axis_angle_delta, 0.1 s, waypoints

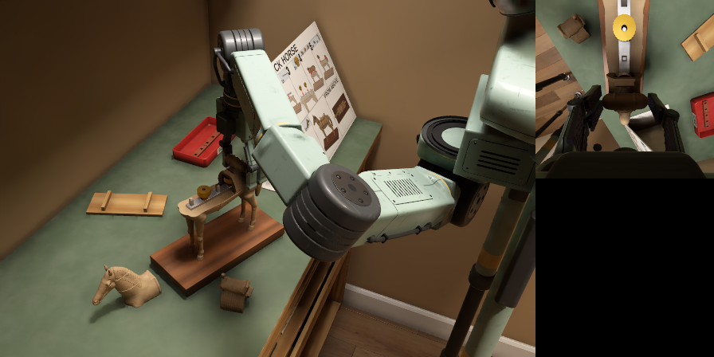R 603 55 180, 1 -1 -100, 92 -39 1, 73. Base. Camera 228 809 792, 31 -74 -60, -91 -41 2

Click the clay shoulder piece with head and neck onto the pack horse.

position: 0.1 0.2 3.5; rotation: -0.20 -0.22 0.95 0.5
base: 0.0 0.0 0.0
